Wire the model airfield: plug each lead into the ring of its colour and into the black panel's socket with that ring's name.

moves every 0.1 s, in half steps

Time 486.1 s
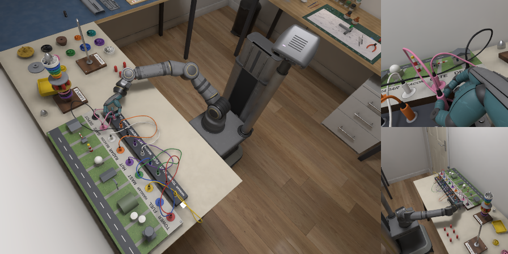C557 R445738408529549418405503468001t518530590i516549592m506538553e530724479

hold
R499516503
hold
hold
hold
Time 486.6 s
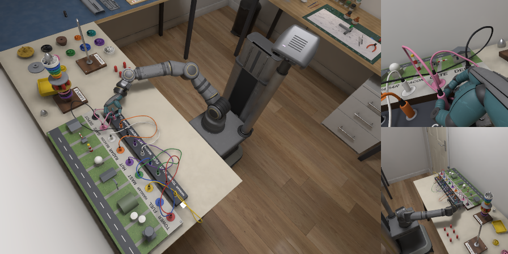C557 R445739408530549418405503468000t518531590i516549592m506538553e530724480

R498504504t501518488i504480485
R498498504t500507497i501492496
R498496504t500499500i500501500
Rt500499500
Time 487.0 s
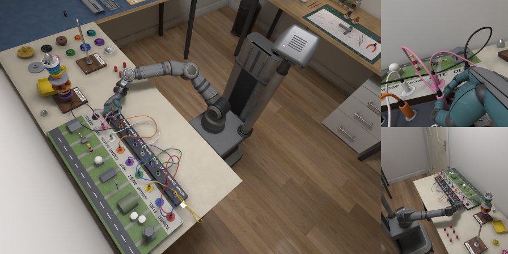C557 R445739408530549418405504468002t518529590i516550593m506538553e530724480

R497494507t500498500i500502500
R495492513t500498499i500502499
R492484524t500494501i500506499m500500501
R490476531t498498500i499502499m500499505
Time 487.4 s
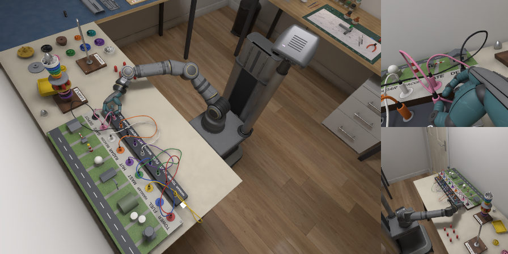C557 R444737411530549418405504468008t517525590i516554592m506537553e530724480

R495458532t498495501i499505500m500500505
R500436529t498497500i499502500m500500505
R506412530t498495501i499505500m500500505
R512398535503500501500t498498500i499502500
